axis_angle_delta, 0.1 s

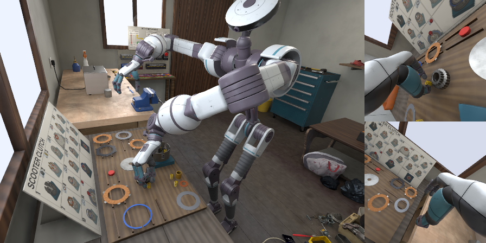R 600 -367 286, 0 1 -100, 100 0 0, 86, tips 22 5 153, 30 111 155, 6 112 154. L 695 143 45, -7 41 -91, -92 -37 -10, 10, tips 22 -37 153, 23 -80 154, 9 -55 93. Base. Camera 953 734 647, -51 -74 -44, -84 53 8

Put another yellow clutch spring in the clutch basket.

right position: -0.1 0.0 0.0; rotation: 0.61 0.21 0.76 0.2; gripper: 8.6; thumb: 0.0 0.0 0.0; index: 0.0 0.0 0.0; middle: 0.0 0.0 0.0
left position: -0.1 -0.1 -0.4; rotation: -0.54 -0.55 -0.63 0.3; gripper: 1.1; thumb: 0.0 0.0 0.0; index: -0.1 0.0 0.0; middle: 0.0 0.0 -0.1
base: 0.0 0.0 0.0
